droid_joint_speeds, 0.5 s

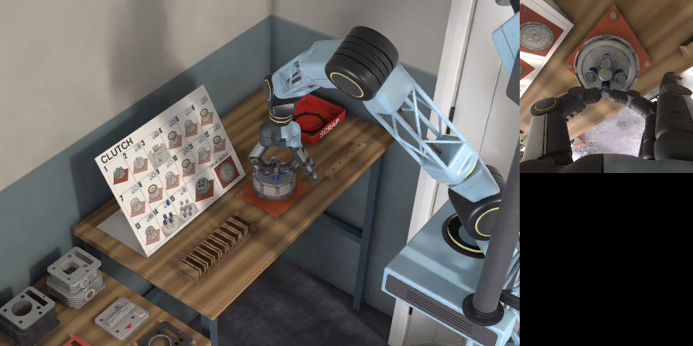R joints -47 37 -55 117 44 48 99, 631 47 98, 2 3 -100, -69 -73 -3, 12, tips 0 -21 158, 30 103 174, 0 15 160, -30 102 174. Torso joints 487. Base. Camera -359 1367 1486, 48 -60 -65, -78 -63 1

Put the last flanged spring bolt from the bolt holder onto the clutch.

[-0.01, -0.01, -0.01, 0.00, -0.01, 0.01, 0.01, 0.89, 0.000, -0.009, 0.003, 0.000, -0.006, 0.005, 0.000, 0.013, 0.004, 0.000, -0.007, 0.006, 0.000, 0.000, 0.000, 0.000]
